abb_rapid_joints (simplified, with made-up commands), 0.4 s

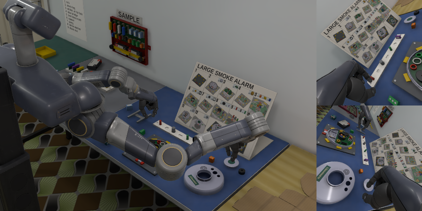R joints 67 76 -64 46 99 -94 -82, 497 -494 111, 0 0 -100, 50 86 0, 7, tips 15 31 125, 16 62 125, 6 44 74, -10 40 66, -21 39 60. L joints 14 58 -72 91 32 -73 38, 523 -55 79, 6 -3 -100, -88 48 -7, 5, tips 15 -32 124, 16 -61 126, 6 -43 75, -10 -40 66, -21 -39 60. Torso joints 551. Base. Camera -545 -1124 1070, 61 59 -53, 69 -73 -1
T_ROB_R: MoveAbsJ [67.1,75.9,-64.1,46.2,98.9,-93.7,-82.0], v10, fine, tool0;
T_ROB_R: g_MoveTo 6.7;
T_ROB_R: Set_thumb [15.3,31.1,124.7];
T_ROB_R: Set_index [15.7,62.0,125.2];
T_ROB_R: Set_middle [6.5,43.6,74.1];
T_ROB_R: Set_ring [-10.2,40.2,66.3];
T_ROB_R: Set_little [-21.4,39.2,59.9];
T_ROB_L: MoveAbsJ [14.3,57.8,-71.8,91.1,31.8,-73.0,38.4], v10, fine, tool0;
T_ROB_L: g_MoveTo 5.3;
T_ROB_L: Set_thumb [14.8,-31.9,124.5];
T_ROB_L: Set_index [15.7,-61.3,125.7];
T_ROB_L: Set_middle [6.2,-43.3,74.6];
T_ROB_L: Set_ring [-9.7,-39.8,66.1];
T_ROB_L: Set_little [-21.1,-39.5,59.6];
Set_torso [550.8];
Set_base [0.0,0.0,0.0];

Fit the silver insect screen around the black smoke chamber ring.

T_ROB_R: MoveAbsJ [67.2,75.9,-64.1,46.4,98.9,-93.7,-81.9], v10, fine, tool0;
T_ROB_R: g_MoveTo 6.5;
T_ROB_R: Set_thumb [15.2,31.7,125.0];
T_ROB_R: Set_index [15.6,62.4,125.3];
T_ROB_R: Set_middle [6.4,43.6,73.9];
T_ROB_R: Set_ring [-10.2,40.2,66.4];
T_ROB_R: Set_little [-21.1,39.0,60.2];
T_ROB_L: MoveAbsJ [15.4,58.2,-71.3,92.5,32.6,-74.1,37.8], v30, fine, tool0;
T_ROB_L: g_MoveTo 5.5;
T_ROB_L: Set_thumb [14.7,-32.1,124.4];
T_ROB_L: Set_index [15.6,-61.6,125.8];
T_ROB_L: Set_middle [6.1,-43.3,74.6];
T_ROB_L: Set_ring [-9.8,-39.7,66.1];
T_ROB_L: Set_little [-20.9,-39.5,59.7];
Set_base [0.0,0.1,0.0];
